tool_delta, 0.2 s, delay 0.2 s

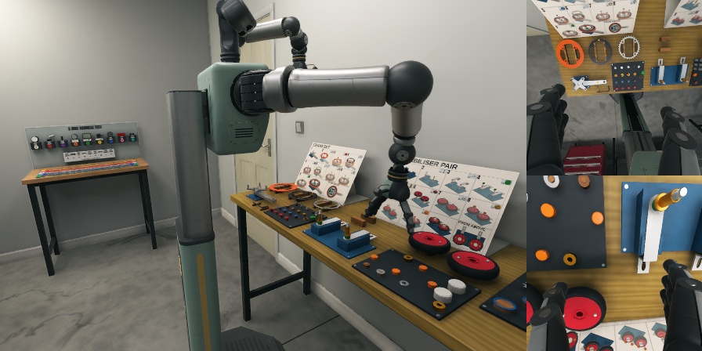R 414 391 890, -5 100 7, -55 -9 83, 126, tips 0 -76 145, 23 74 147, 0 74 147, -23 74 147. L 166 -34 1353, 0 100 0, 36 0 -93, 126, tips 0 76 145, 23 -74 147, 0 -74 147, -23 -74 147. Base. Camera 495, -1 24 97, 100 3 0

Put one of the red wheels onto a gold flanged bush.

R473478503502500497499t500500500i500500499m500499500r500500499 L500500500 B500500500
